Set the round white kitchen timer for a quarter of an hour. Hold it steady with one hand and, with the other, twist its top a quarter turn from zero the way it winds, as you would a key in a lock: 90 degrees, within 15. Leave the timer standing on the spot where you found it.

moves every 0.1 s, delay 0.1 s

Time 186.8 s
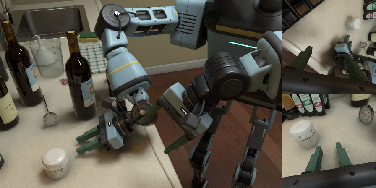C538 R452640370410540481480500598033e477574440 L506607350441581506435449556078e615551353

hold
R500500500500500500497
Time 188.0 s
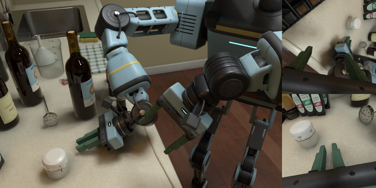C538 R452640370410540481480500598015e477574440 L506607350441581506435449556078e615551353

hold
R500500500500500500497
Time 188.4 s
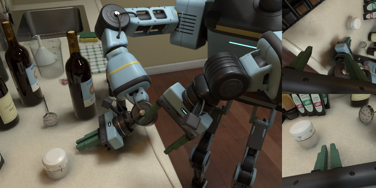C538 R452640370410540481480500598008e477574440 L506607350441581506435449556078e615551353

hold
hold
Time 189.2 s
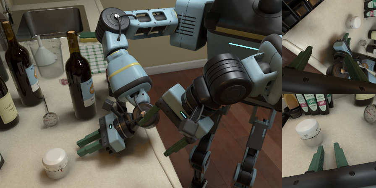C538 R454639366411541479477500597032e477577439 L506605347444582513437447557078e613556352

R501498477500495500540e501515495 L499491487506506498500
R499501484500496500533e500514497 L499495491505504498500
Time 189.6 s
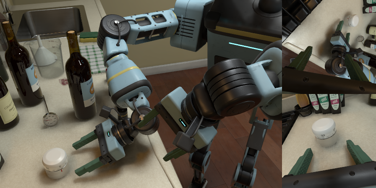C538 R454638357413541473470500596086e478581436 L505601341448582525440444557078e607563354

L501500500
hold
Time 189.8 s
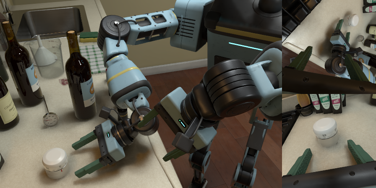C538 R454638356413541473470500595086e478582436 L505601341448582525440444557078e606563354

R499501500
R493501498
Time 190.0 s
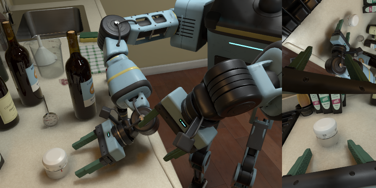C538 R454638356413541473470500595086e478582436 L505601341448582525440444557078e606563354

R486502495500500500497
R481503494
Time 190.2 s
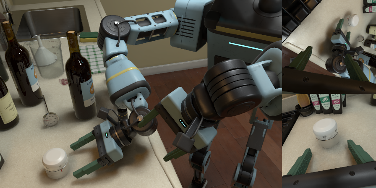C538 R452638356413541473470500595084e478582436 L505601341448582525440444557078e606563354

R479503493500500500497
R480502494e499506501
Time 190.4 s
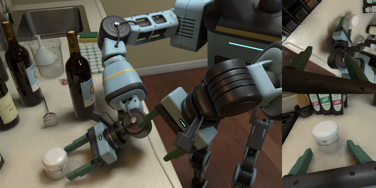C538 R447639354413541473470500595080e478582436 L505601341448582524440444557078e606563354

R484502495e499507501
R488501496e500504500
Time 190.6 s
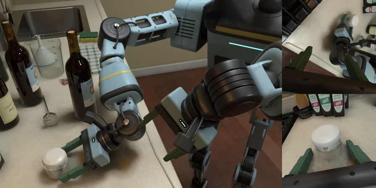C538 R443640353413541473470500595080e478583436 L505601341448582524440444557078e606563354

R492500497e500503500
R496501498
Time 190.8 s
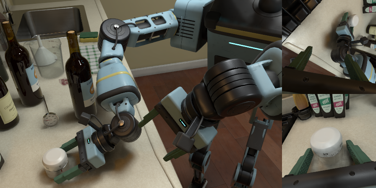C538 R441639352413541473470500595080e478584436 L505601341448582524440444557078e607563354

R498501500500500500497
hold
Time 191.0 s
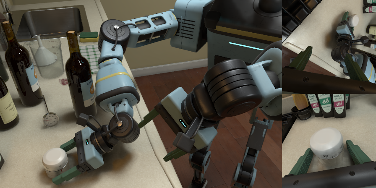C538 R440640352413541473470500595080e478585436 L505601341448582524440444557078e606563354

R500499500500500500497
hold
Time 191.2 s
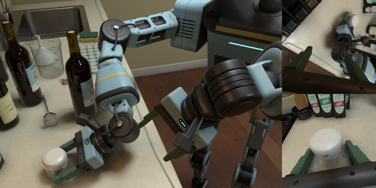C538 R440640352413541473470500595074e478585436 L505601341448582524440444557078e606563354

R500500500500500500497
hold
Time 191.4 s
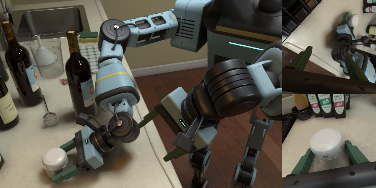C538 R440640352413541473470500595071e478585436 L505601341448582524440444557078e606563354

R501500500500500500497
hold
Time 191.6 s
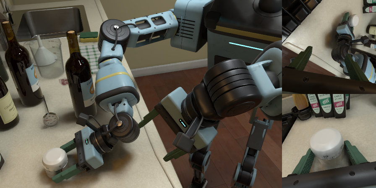C538 R440640352413541473470500595068e478585436 L505601341448582524440444557078e606563354

R500500500500500500497
hold
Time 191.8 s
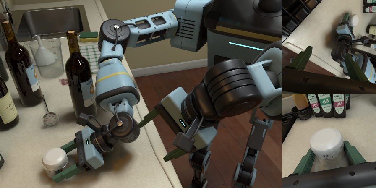C538 R440640352413541473470500595065e478585436 L505601341448582524440444557078e606563354

R500500500500500500497
R500500500
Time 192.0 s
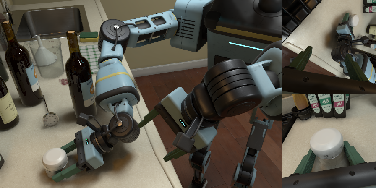C538 R440640352413541473470500595062e478585436 L505601341448582524440444557078e606563354

R500500500500500500497
hold
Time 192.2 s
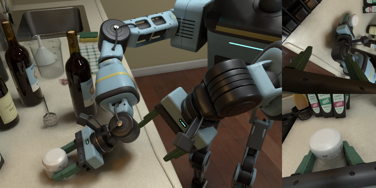C538 R440640352413541473470500595061e478585436 L505601341448582524440444557078e606563354

R500500500500500500497
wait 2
R502490500
R507479500
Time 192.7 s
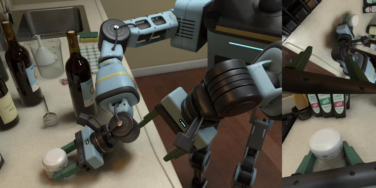C538 R440640352413541473470500595061e478585436 L505601341448582524440444557078e606563354

R517469499
R528468498501498500500
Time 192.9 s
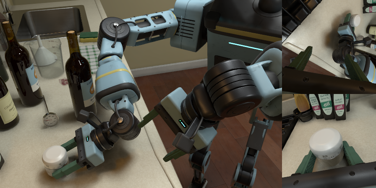C538 R441636352413541473470500595061e477582437 L505601341448582525440444557078e606563354

R536474497506491502500e501483502
R540483497510484505500e500485504
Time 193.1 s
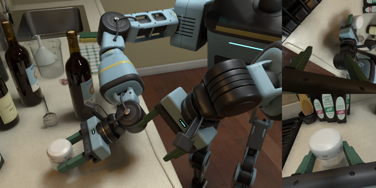C538 R447629351413541472469500595061e478578437 L505601341448582525440444557078e606563354

R542490498512480507500e500486504
R543494499513478509500e499488504
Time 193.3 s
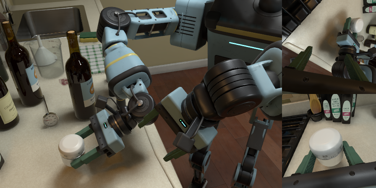C538 R456625351416541465458491590061e478575438 L505601341448582525440444557078e606563354

R543496500514478510500
R542494500513478511500e500493503
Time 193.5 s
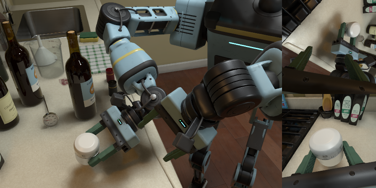C538 R466623350420539455445480581061e478572439 L505601341448582525440444557078e606563354

R542492497512478512500e500498501
R540491494511479512500e502498498
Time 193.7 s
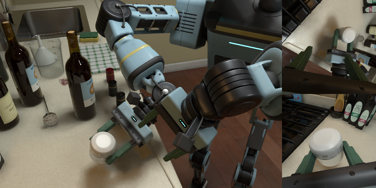C538 R475622350425538446435467568061e478570439 L505601341448582525440444557078e606563354

R535489489509482512500e503499495
R529491487507485511500e501506495
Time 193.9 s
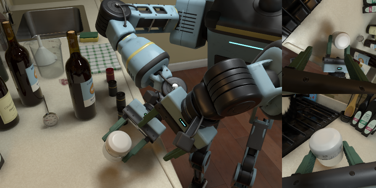C538 R484620349431536437428456554061e478569439 L505600341448582524440444558078e606562354

R520492488505489508500e500508496
R513496492503492505500e499507498
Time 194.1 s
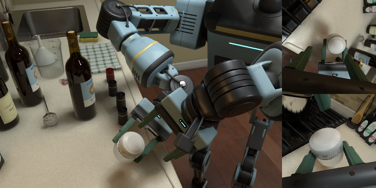C538 R490618346435534432427447543061e479570438 L505601341448582525440444557078e606563354

R506498496e500506500
R502499498500499501500
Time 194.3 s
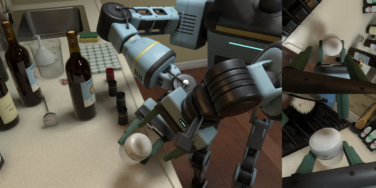C538 R493617344438533429427443537061e479572437 L505601341448582525440444557078e606563354

hold
hold
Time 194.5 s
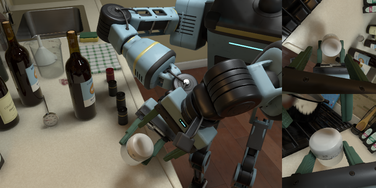C538 R494617344439533428427442536061e478573437 L505601341448582524440444557078e607563354

L495505503
L490511506
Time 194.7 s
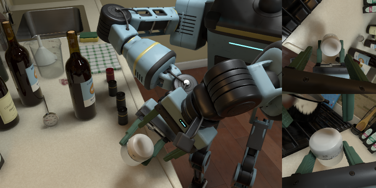C538 R494617344439533428427442536061e479573437 L505601341448582524440444557078e606563354

L486517508
L485518507
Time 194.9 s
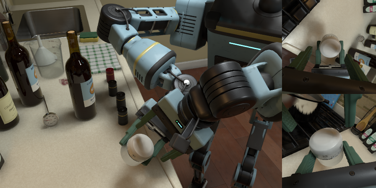C538 R494617344439533428427442536061e478573437 L503603343448582525440444557078e604564355

L489515506
L493510504
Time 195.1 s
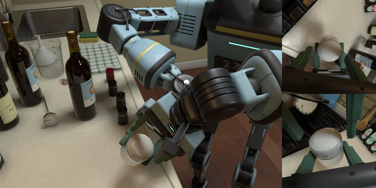C538 R494617344439533428427442536061e478573437 L500607344448582525440444557078e601567357

hold
hold
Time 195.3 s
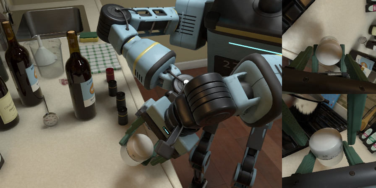C538 R494617344439533428427442536061e478573437 L499609345448582525440444557078e600569358

hold
L500500500500500500460
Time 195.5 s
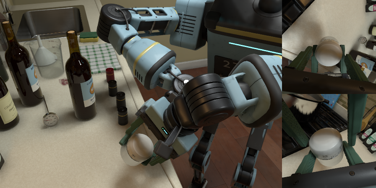C538 R494617344439533428427442536061e478573437 L498609345448582524440444558078e599569358

L500500500500500500460
L500500500500501500460
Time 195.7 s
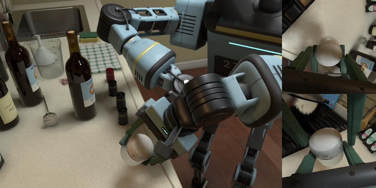C538 R494617344439533428427442536061e478573437 L498609345448582524440444558070e599569358

L500500500500500500460
L500500501500500500490
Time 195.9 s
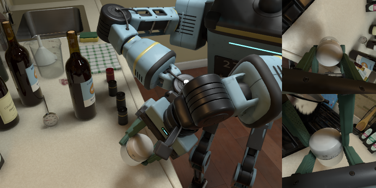C538 R494617344439533428427442536061e478573437 L498609345448582525440445558061e599569358

L500500500500500500490
L500500500500500500490
hold
